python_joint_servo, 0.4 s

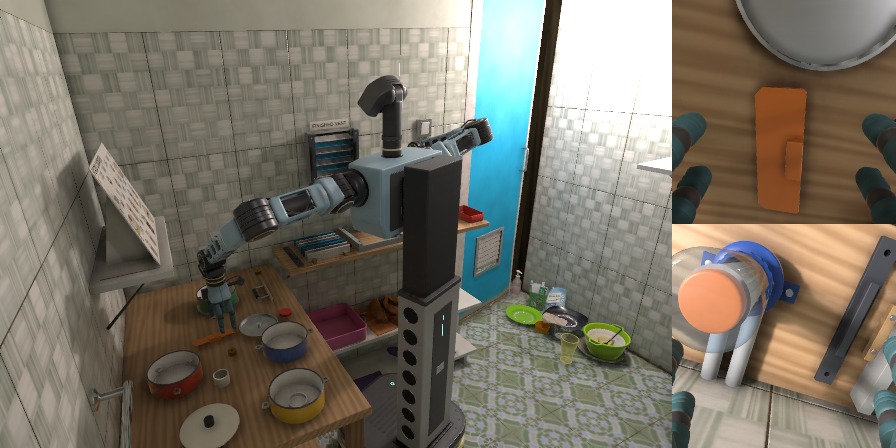R joints 45 116 -60 117 -79 71 94, 302 -499 228, 0 0 -100, 0 100 0, 112, tips 18 -66 131, 19 66 131, -19 66 131, -19 -66 131. L joints 44 95 -79 97 89 -54 -9, 326 529 64, 0 0 -100, -98 21 0, 90, tips 19 53 131, 19 -53 131, -19 -54 131, -19 54 131. Torso joints 754. Base. Camera -751 1024 817, 67 -64 -37, -70 -71 -5
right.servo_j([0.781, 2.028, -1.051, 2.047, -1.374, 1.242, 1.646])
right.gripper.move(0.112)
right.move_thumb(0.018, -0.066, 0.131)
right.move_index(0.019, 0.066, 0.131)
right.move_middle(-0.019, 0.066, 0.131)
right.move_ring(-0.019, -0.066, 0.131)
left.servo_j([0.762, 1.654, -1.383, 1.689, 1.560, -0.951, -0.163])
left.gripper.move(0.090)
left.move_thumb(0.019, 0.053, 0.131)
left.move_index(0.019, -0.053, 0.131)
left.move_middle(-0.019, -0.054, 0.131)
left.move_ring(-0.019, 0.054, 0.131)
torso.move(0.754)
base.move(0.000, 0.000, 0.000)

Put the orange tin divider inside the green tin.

right.move_thumb(0.019, -0.066, 0.131)
left.servo_j([0.713, 1.565, -1.422, 1.596, 1.544, -0.856, -0.175])
left.gripper.move(0.050)
left.move_thumb(0.019, 0.031, 0.115)
left.move_index(0.019, -0.029, 0.113)
left.move_middle(-0.019, -0.036, 0.119)
left.move_ring(-0.019, 0.036, 0.119)
